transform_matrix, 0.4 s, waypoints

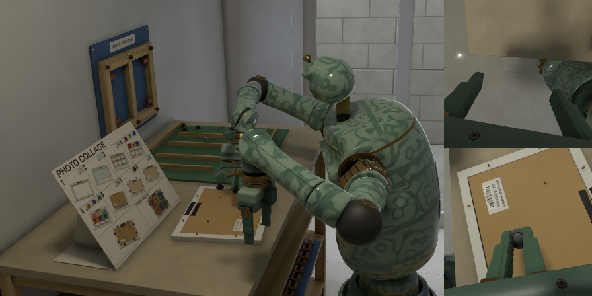R 463 18 93, 14 55 -82, 97 -24 0, 13. L 401 363 131, 1 0 -100, -42 -91 -1, 86. Base. Camera 384 1579 791, 7 -94 -35, -100 -5 -6
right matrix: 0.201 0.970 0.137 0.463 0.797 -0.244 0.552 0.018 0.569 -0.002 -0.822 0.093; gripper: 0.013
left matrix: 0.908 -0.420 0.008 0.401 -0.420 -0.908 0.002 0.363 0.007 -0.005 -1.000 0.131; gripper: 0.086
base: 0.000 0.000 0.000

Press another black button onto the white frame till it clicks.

right matrix: 0.135 0.987 0.088 0.462 0.805 -0.161 0.570 0.138 0.577 -0.006 -0.817 0.082; gripper: 0.000
left matrix: 0.908 -0.420 0.009 0.401 -0.420 -0.908 0.000 0.363 0.008 -0.004 -1.000 0.131
